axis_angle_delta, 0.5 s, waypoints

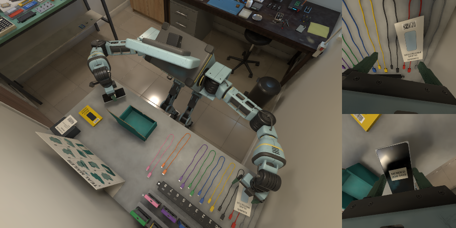R 467 -253 957, 0 1 -100, -47 -88 -1, 71. L 466 694 951, 23 1 -97, 19 98 5, 110. Base. Camera 702 416 1883, -34 -27 -90, -61 79 -1

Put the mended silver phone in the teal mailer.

right position: -0.5 8.5 1.4; rotation: 0.01 0.02 -1.00 25.1; gripper: 6.2
left position: -0.6 5.4 -1.7; rotation: -0.10 -0.12 0.99 24.6
base: 0.0 0.0 0.0
